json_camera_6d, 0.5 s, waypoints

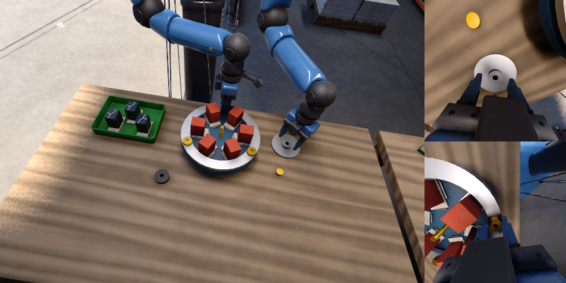R 48 -133 784, -8 55 83, 9 -83 55, 29. L 278 -7 785, -8 54 84, -62 -68 38, 58. Base. Camera 673, 8 -55 -83
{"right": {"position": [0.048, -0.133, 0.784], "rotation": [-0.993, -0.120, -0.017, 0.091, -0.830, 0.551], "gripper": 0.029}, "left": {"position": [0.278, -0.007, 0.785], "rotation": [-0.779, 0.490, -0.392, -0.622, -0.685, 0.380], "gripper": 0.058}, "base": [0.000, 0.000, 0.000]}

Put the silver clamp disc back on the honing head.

{"right": {"position": [0.048, -0.132, 0.783], "rotation": [-0.956, -0.280, 0.091, 0.283, -0.790, 0.544], "gripper": 0.040}, "left": {"position": [0.278, -0.006, 0.785], "rotation": [-0.779, 0.490, -0.391, -0.622, -0.685, 0.380], "gripper": 0.058}, "base": [0.000, 0.000, 0.000]}
